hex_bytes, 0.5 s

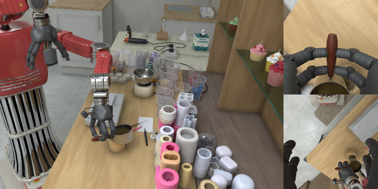R -362 439 933, 0 100 0, 76 0 65, 126, tips 18 -74 147, 18 74 147, -18 74 147, -18 -74 147. L -128 701 760, 5 94 -34, -65 29 70, 8, tips 19 13 130, 18 -11 130, -18 -12 131, -18 14 131. Camera 830, 2 53 85, 100 -4 0

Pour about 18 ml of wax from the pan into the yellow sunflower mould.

800800800800800800000800800800800800800800800800800800800800800800800800800FFF800800800800800800800800800800800800
